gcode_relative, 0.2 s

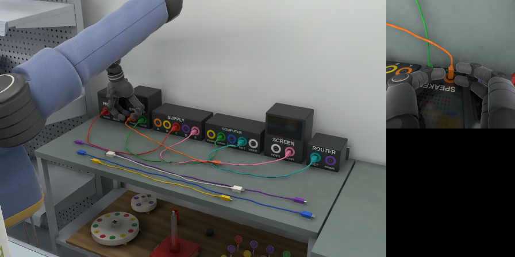R 775 177 46, 21 -5 -98, -21 97 -10, 20, tips 0 -22 158, 15 20 160, -15 20 160. Base. Camera -396 -1182 824, 68 60 -42, 65 -76 -2

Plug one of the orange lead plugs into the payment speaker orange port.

G91 G1 X-2.0 Y0.1 Z10.3 A0.0 B0.0 C0.0 S24.7
M100 (thumb) 0.0 2.0 -0.1
M100 (index) 0.0 -1.8 0.0
M100 (middle) 0.0 1.5 0.3
